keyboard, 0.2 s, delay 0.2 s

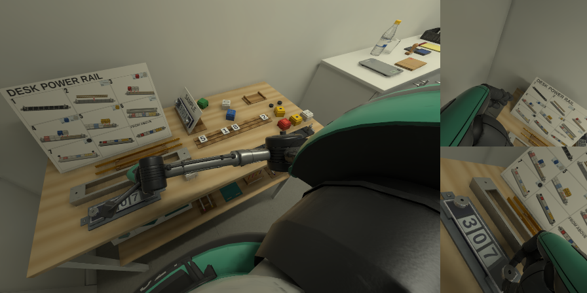R -228 498 223, -1 100 0, -79 -1 61, 11, tips 14 28 125, 16 64 126, 6 45 69, -10 41 62, -21 41 55. L -477 51 36, 42 57 70, 91 -25 -34, 96, tips 15 12 123, 21 -106 124, 4 -106 125, -13 -107 122, -28 -104 102. Base. Head -34 49. Camera 537, 2 78 63, 100 -2 0

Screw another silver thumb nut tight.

R> z3 thumb -9 3 0 index 10 -2 0
